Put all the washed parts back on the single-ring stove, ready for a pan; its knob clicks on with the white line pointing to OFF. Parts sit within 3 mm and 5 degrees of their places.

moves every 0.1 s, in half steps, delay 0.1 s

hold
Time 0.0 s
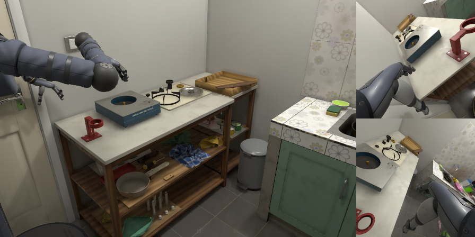C526 R421593551500600500578500562096t515488623i521606624m504606625r487607622l472604602e437563464 L322634593500600500421500438096t515512623i521394624m504394625r487393622l472396602e243604529

Le511506491
Le528516476
Le540520469
Le532514478
hold
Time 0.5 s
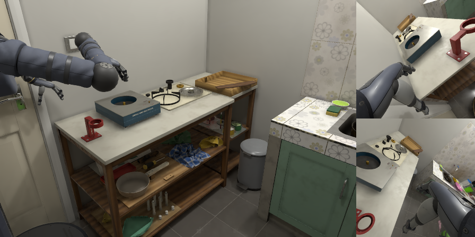C526 R421593551500600500578500562096t515488623i521606624m504606625r487607622l472604602e437563464 L322634593500600500421500438096t515512623i521394624m504394625r487393622l472396602e248607525

hold
hold
hold
Rr500497501
Ri501500500m501500500r500476499l501488505
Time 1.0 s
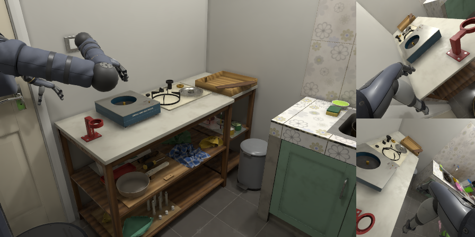C526 R420593551500600500578500562096t515488623i521606624m504606625r487607622l472604602e437563464 L321634593500600500421500438096t515512623i521394624m504394625r487393622l472396602e250608524

Ri502500500m502500500r501442481l505457504
Ri502500500r502442455l507438480
Rr503465451l505453456
Rl502481459
Rl500499478
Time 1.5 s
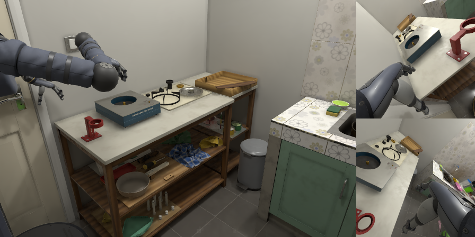C526 R421593551500600500578500562096t515488623i523605624m506606625r490540575l478538573e437563464 L321634593500600500421500438096t515512623i521394624m504394625r487393622l472396602e250608524

Rl501500495
Rr500501496l501501497 B500500499
B500500494
Rl500500498 B500500486
Rl500500499 B500500476
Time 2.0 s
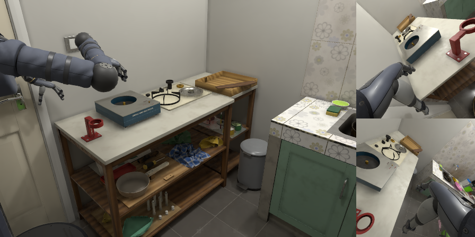C526 R422593549500600500580500561096t515488623i523606624m506606625r490540567l479539560e437563462 L323634593500600500420500440096t515512623i521394624m504394625r487393622l472396602e250608525

R502500496 B500500467
L502500498 B500500459
B500500451
B500500444
B500500438
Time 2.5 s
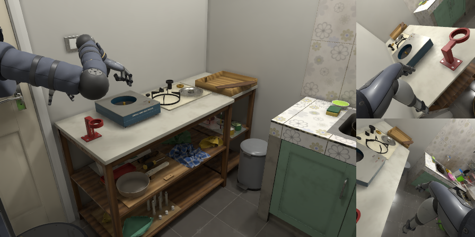C526 R430593532500600500587500549096t515488623i523606624m506606625r490540566l479539560e433562447 L339634590500600500413500452096t515512623i521394624m504394625r487393622l472396602e256608532

R500500498 B500500433
L502498498 B500500429
B500500425
B500500422
B500500420
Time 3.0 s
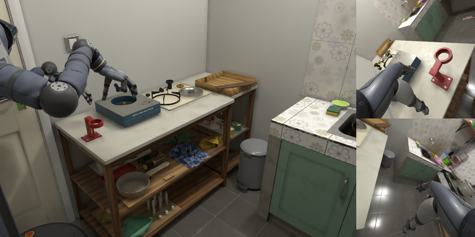C526 R439594495500600500598500521096t515488623i523606624m506606625r490540566l479539560e415563410 L370634577500600500402500480096t515512623i521394624m504394625r487393622l472396602e275608547

B500500419
B500500419
B500500421
B500500423
B500500426
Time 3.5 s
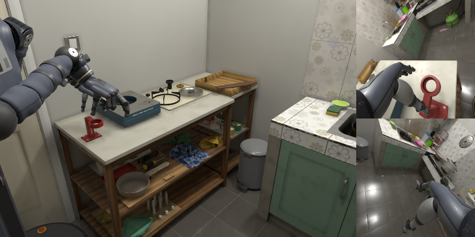C526 R437594455500600500600500490096t515488623i523606624m506606625r490540566l479539560e388563382 L395634555500600500401500510096t515512623i521394624m504394625r487393622l472396602e296608555

B500500431
B500500437
B500500443
B500500449
L500500502 B500500456
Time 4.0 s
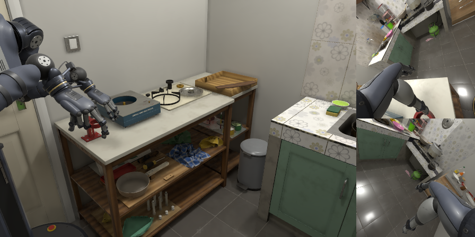C526 R428593429500600500595500469096t515488623i523606624m506606625r490540566l479539560e367563369 L409634535500600500405500531096t515512623i521394624m504394625r487393622l472396602e310608557

R500500502 B500500465
B500500474
B500500482
R502500504 L498500504 B500500491
B504500493
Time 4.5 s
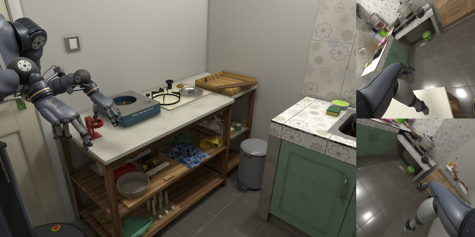C526 R421594417500600500591500459096t515488623i523606624m506606625r490540566l479539560e352563363 L414634524500600500409500542096t515512623i521394624m504394625r487393622l472396602e319608557

L500500502 B515500485
B529499471
R509504491 L509504493 B542498457
L511504489 B552498448
B558497443
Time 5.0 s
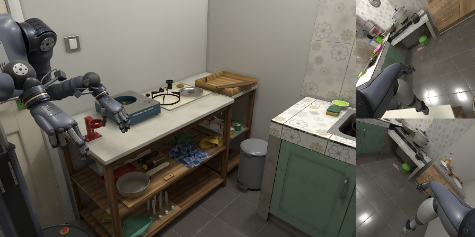C526 R427593396500600500585499448096t515488623i523606624m506606625r490540566l479539560e352562350 L433634503500600500415500553096t515512623i521394624m504394625r487393622l472396602e344608547

R500502496 B559497440
B556497443
B550498450
B541498459
B528499472
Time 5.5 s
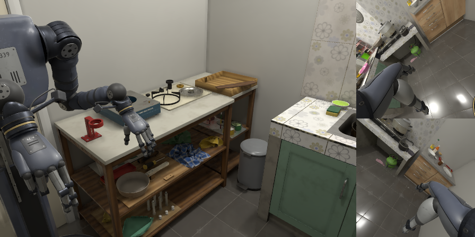C526 R432594361500600500574500433096t515488623i523606624m506606625r490540566l479539560e349562333 L458634466500600500426500568096t515512623i521394624m504394625r487393622l472396602e376608528

B514499487
R495494512 L495496510 B504500499
L493496512 B503500505
R498496506 B507500510
B512500514
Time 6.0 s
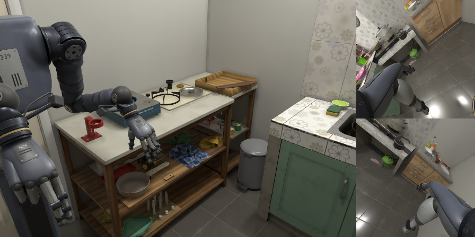C526 R433593356501600500572499430096t515488623i523606624m506606625r490540566l479539560e350563327 L462633459500600500428500570096t515512623i521394624m504394625r487393622l472396602e385608521

B517500519
B521500523
B524500528
R500498504 L500500504 B527500532
B531501536
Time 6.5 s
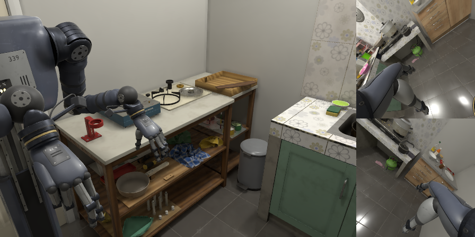C526 R450593354500600500577500436096t515488623i523606624m506606625r490540566l479539560e366562321 L470634460500600500423500564096t515512623i521394624m504394625r487393622l472396602e387608517

B535501541
B538501544
R504502498 B541502547
R502500502 B545502551
L500500504 B548502554
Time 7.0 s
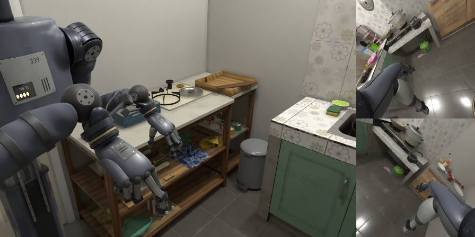C526 R481593359500600500587500450096t515488623i523606624m506606625r490540566l479539560e402562312 L483634466500600500413500550096t515512623i521394624m504394625r487393622l472396602e392608509

B551503557
B554503562
B557503563
B559504566
B561504570
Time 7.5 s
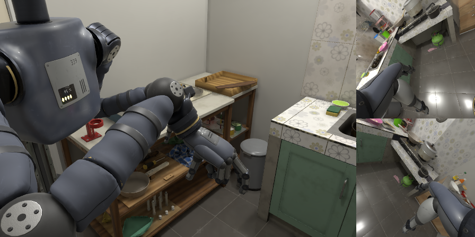C526 R522593372500600500596500471096t515488623i523606624m506606625r490540566l479539560e455562309 L500633478500600500404500529096t515512623i521394624m504394625r487393622l472396602e402607499

B563505571
B565505572
B567505574
B569505575
B571506577
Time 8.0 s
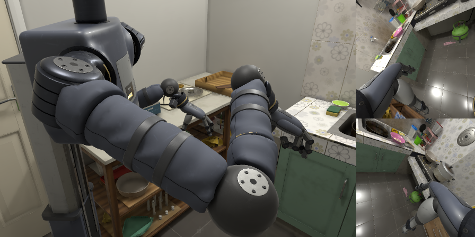C526 R572593405500600500600500502096t515488623i523606624m506606625r490540566l479539560e533562327 L518633499500600500400500498096t515512623i521394624m504394625r487393622l472396602e419607488

R500500504 B572506579
B572506579
B573506579
B574506581
B575506582
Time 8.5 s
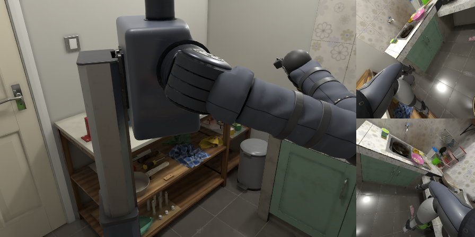C526 R609593453500600500594500533096t515488623i523606624m506606625r490540566l479539560e596562366 L529633525500600500405500467096t515512623i521394624m504394625r487393622l472396602e438607484

B575506582
B575506582
R498500504 B574507582
B574507582
B573507579
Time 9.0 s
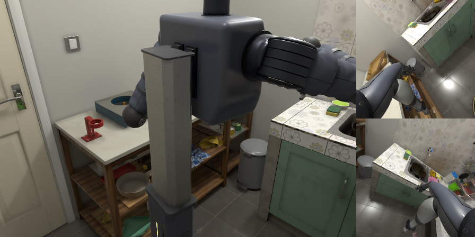C526 R629594505500600500581500559096t515488623i523606624m506606625r490540566l479539560e638562412 L531634551500600500419500441096t515512623i521394624m504394625r487393622l472396602e455607485

B572506578
B571506577
B571506576
B569506574
B567505571
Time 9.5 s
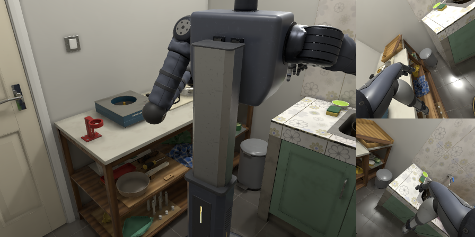C526 R632594571500600500556500583096t515488623i523606624m506606625r490540566l479539560e673562493 L524634581500600500444500417096t515512623i521394624m504394625r487393622l472396602e476607493

B565505568
R498498498 B564505567
B561505565
B559504561
B556504557
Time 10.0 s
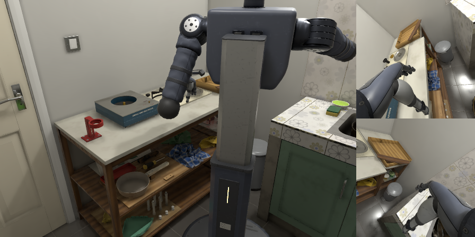C526 R617594621500600500531500595096t515488623i523606624m506606625r490540566l479539560e678562558 L511634602500600500468500405096t515512623i521394624m504394625r487393622l472396602e489607504

B554503554
B551503551
B548502548
B545502545
B542502542
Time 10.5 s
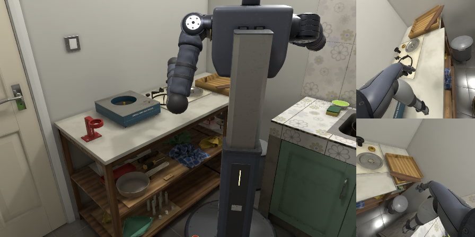C526 R597594658500600500510500599096t515488623i523606624m506606625r490540566l479539560e670562609 L498634616500600500489500401096t515512623i521394624m504394625r487393622l472396602e497607516

B539501539
B535501534
B532501532
R502498496 B528501528
B524500523
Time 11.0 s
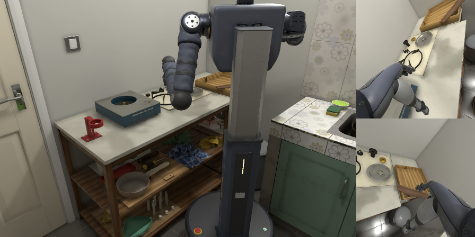C526 R580594678500600500496500600096t515488623i523606624m506606625r490540566l479539560e661562637 L487634623500600500503500400096t515512623i521394624m504394625r487393622l472396602e500607523

L502500500 B521500519
B518500517
R502500498 B513500514
B509500510
B506500508
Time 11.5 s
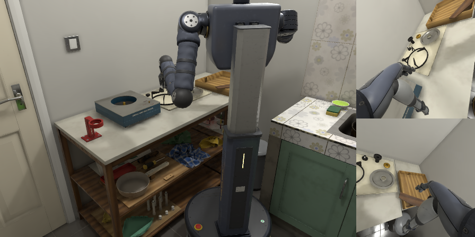C526 R571594689500600500490500599096t515488623i523606624m506606625r490540566l479539560e653562656 L482634628500600500510500401096t515512623i521394624m504394625r487393622l472396602e502608530

hold
B500500506
B499500511
B500500518
B500500523
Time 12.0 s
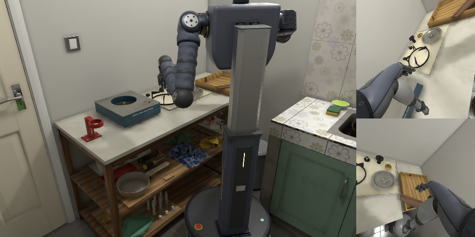C526 R567593689500600500486500599096t515488623i523606624m506606625r490540566l479539560e650562659 L480634625500600500513500401096t515512623i521394624m504394625r487393622l472396602e503608528

L498500500 B500500528
R498500500 B500500533
B500500538
B500500543
R498500500 B500500549
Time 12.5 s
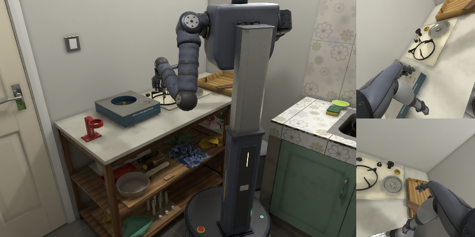C526 R550593688500600500474500596096t515488623i523606624m506606625r490540566l479539560e636562669 L472634613500600500526500404096t515512623i521394624m504394625r487393622l472396602e508608520

B500500554
L498500498 B499500558
B499500561
B500500566
B500500570
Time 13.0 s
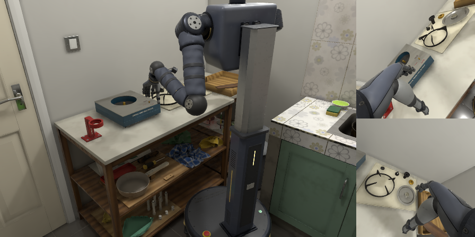C526 R521593680500600500452500588096t515488623i523606624m506606625r490540566l479539560e609562681 L463634589500600500547500412096t515512623i521394624m504394625r487393622l472396602e518607507

B500500573
R498500500 B499500575
B499500578
B500500580
B500500582
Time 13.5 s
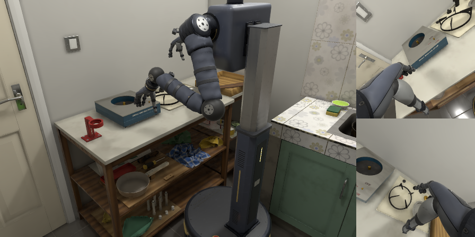C526 R492594663500600500431500573096t515488623i523606624m506606625r490540566l479539560e580562687 L459634561500600500569500427096t515512623i521394624m504394625r487393622l472396602e532607496

B499500583
B499500584
B500500585
B500500585
B500500585
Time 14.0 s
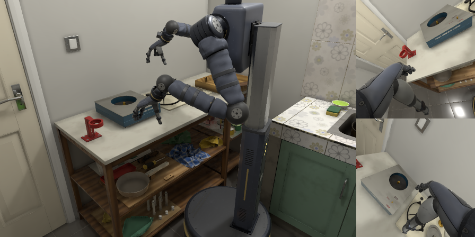C526 R461593630500600500410500544096t515488623i523606624m506606625r490540566l479539560e532562682 L466634522500600500590500456096t515512623i521394624m504394625r487393622l472396602e559607487

B499500584
B499500582
B500500580
B500500578
B500500576
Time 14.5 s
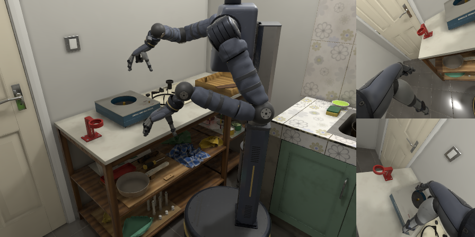C526 R445593593500600500401500514096t515488623i523606624m506606625r490540566l479539560e496562665 L482634492500600500599500485096t515512623i521394624m504394625r487393622l472396602e582607488

B500500573
B500500569
B499500565
B499500562
B500500558
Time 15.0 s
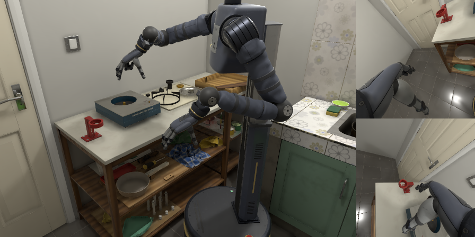C526 R440594563500600500400500491096t515488623i523606624m506606625r490540566l479539560e476562647 L501634474500600500600500509096t515512623i521394624m504394625r487393622l472396602e597607492

B500500553
R500500502 B500500548
B500500543
L500500502 B500500537
R500500502 B499500532
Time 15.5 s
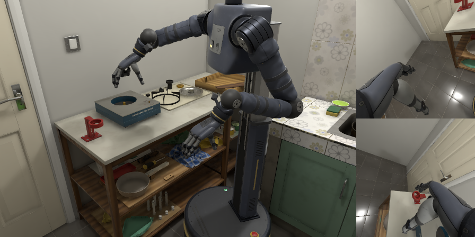C526 R442593539500600500404500472096t515488623i523606624m506606625r490540566l479539560e460562627 L518634462500600500596500528096t515512623i521394624m504394625r487393622l472396602e610607499

B500500527
B500501521
L498500500 B500501515
R498500502 B500501509
hold
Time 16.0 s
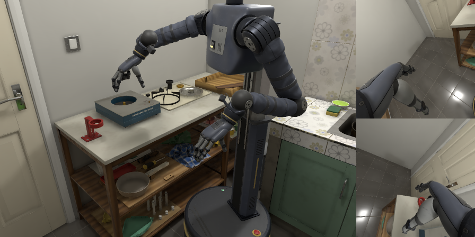C526 R445594528500600500407500464096t515488623i523606624m506606625r490540566l479539560e454562616 L527634459500600500593500536096t515512623i521394624m504394625r487393622l472396602e616608503

hold
B500500500
R500504500 L500504500
R500516500e500516500 L500516500e500516500
R500530500e500532500 L500530500e500532500
R500542500e500542500 L500542500e500540500
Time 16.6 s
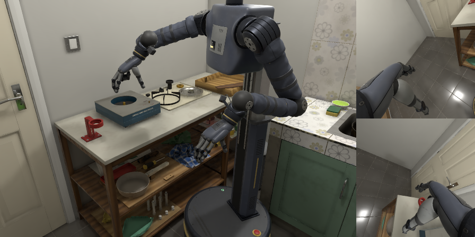C526 R444595528500600500407500464096t515488623i523606624m506606625r490540566l479539560e454564616 L527635459500600500593500536096t515512623i521394624m504394625r487393622l472396602e616609504

R500550500e502544500 L500550500e502540504
R500550500e502544502 L500550500e502540504
R500540500e500540500 L500540500e500540500
R500538500e500538500 L500538500e500540500
R500538500e500538500 L500538500e500540500
